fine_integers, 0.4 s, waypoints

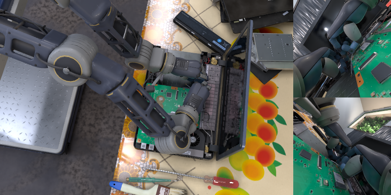R 869 -110 28, 23 58 -78, 28 73 62, 0, tips 17 37 67, 15 40 104, 5 36 62, -8 34 56. L 875 -86 17, 60 -3 -80, -80 4 -60, 0, tips 14 -35 90, 16 -42 92, 6 -38 53, -9 -36 47. Camera 790 -483 936, -8 33 -94, 99 16 -2
86911,-11009,2809,5242,28051,9763,0,1740,3672,6748,1453,3961,10431,518,3633,6239,-845,3376,5579,87511,-8552,1730,-18127,18981,-6307,0,1399,-3526,8979,1604,-4223,9161,558,-3802,5281,-875,-3606,4693

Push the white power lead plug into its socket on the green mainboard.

86977,-10975,2244,5249,28081,9741,0,1738,3683,6738,1428,3906,10389,520,3625,6239,-861,3392,5577,87445,-8920,1677,-18120,19029,-6311,15,1568,-4226,8568,1801,-3411,8598,558,-3809,5279,-871,-3557,4707
